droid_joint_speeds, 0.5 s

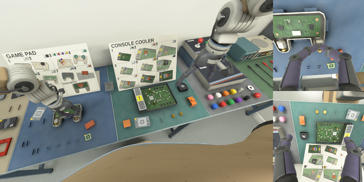R joints -37 136 40 129 -61 22 75, 307 -326 270, 0 0 -100, 0 100 0, 126, tips 0 -74 146, 0 74 147. L joints 93 30 -127 95 -52 0 -116, 384 259 57, 0 -4 -100, 0 -100 4, 4, tips 0 12 144, 0 -9 145. Torso joints 631. Base. Camera 84 -18 628, 53 -14 -84, -25 -97 0

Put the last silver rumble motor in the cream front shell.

[-0.02, 0.00, 0.00, 0.00, 0.01, -0.02, 0.00, 0.00, 0.000, 0.000, 0.000, 0.000, 0.000, 0.000, -0.18, 0.03, 0.12, -0.12, -0.04, -0.08, -0.13, 1.00, 0.000, 0.000, 0.000, 0.000, 0.000, 0.000, 0.006, 0.000, 0.000, 0.000]
